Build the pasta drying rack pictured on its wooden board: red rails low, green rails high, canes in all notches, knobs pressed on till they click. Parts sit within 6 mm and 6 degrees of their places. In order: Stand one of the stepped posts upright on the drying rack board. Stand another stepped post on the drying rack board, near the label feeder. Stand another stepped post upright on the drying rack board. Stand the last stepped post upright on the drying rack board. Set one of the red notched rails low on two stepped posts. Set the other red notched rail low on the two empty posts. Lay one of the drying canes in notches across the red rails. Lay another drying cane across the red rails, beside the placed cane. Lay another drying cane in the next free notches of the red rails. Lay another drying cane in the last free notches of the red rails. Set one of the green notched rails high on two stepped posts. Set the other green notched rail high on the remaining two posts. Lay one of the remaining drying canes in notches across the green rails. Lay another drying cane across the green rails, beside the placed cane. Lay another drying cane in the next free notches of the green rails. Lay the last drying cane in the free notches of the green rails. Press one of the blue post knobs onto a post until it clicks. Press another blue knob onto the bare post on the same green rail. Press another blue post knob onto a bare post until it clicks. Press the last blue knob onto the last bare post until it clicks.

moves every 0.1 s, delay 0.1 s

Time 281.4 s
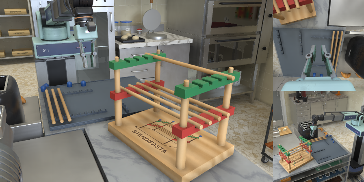C521 R455557472509598481411500455016e439506505

R447538527500504500500
R448540527500504500500
R452544525500503500500
R457547522500503500500
R468545517
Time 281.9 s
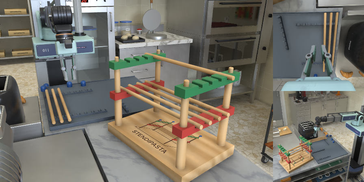C521 R433574483509598481409500459016e420520517

R479540511
R489527506500501501500
hold
hold
hold
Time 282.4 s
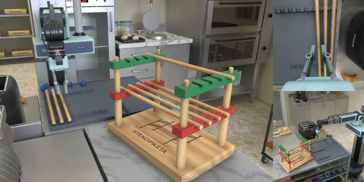C521 R424588487508598480408500461016e412532522

hold
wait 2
R500513500501500500500
R500525499
R500532499
R500528499
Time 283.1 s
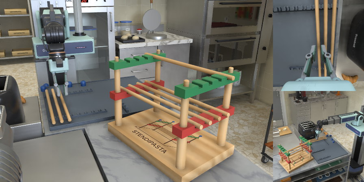C521 R424591488508598481408500461016e412535522

R500517501
hold
R500502500
R500501500
hold
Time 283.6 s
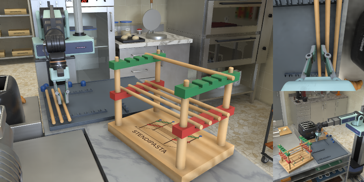C521 R424599487508598481408500461016e412541522

hold
hold
R500500500500500500484
hold
hold
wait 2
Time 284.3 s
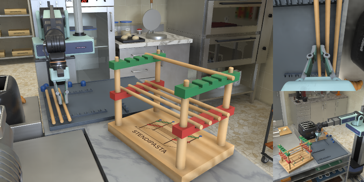C521 R424599487508598481408500461011e412541522

hold
R500485500
R501470499
R506452496
R513444491499499499500
R521441484
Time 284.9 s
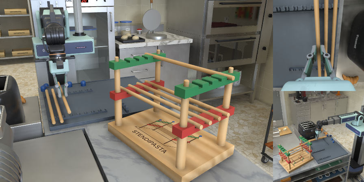C521 R425589487508598481408500461011e413535521

R528442480498498499500
R533444476498498499500
R537447474498498499500
R540449472498497499500
R541451471497497498500
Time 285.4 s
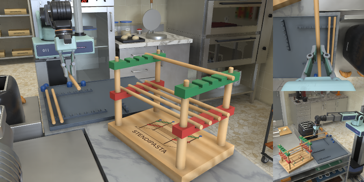C521 R437565478509597479409500459011e422515514

R543452471
R543454471498497498500
R544458471498497499500
R543462472498497499500
R542467473498497500500
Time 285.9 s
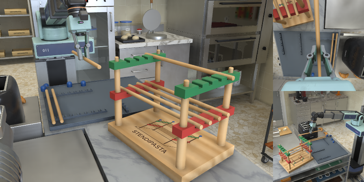C521 R455546466512597477411500455011e436498503

R542471475499497500500
R543476475500497500500
R544480475500497500500
R548485473500496500500
R552489472501496500500
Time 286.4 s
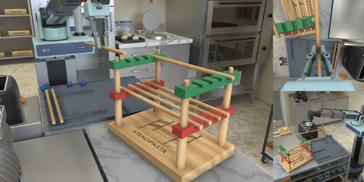C521 R473535455513596476413500451011e452487491

R556492470501495501500
R559494469502495501500
R560496467502495501500
R562496467502495501500
R561496467502496501500
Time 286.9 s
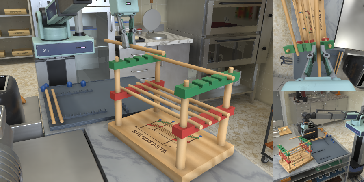C521 R496532443513597480416500446011e474483477

R561496467502496501500
R560500467502496501500
R556505469502495501500
R544515476
R530521484
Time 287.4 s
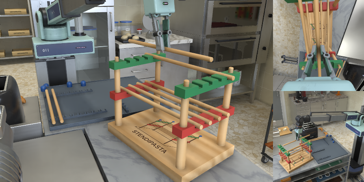C521 R521532429512598484420500440011e498482460

R515518491500499500500
R506510496
hold
hold
hold
hold
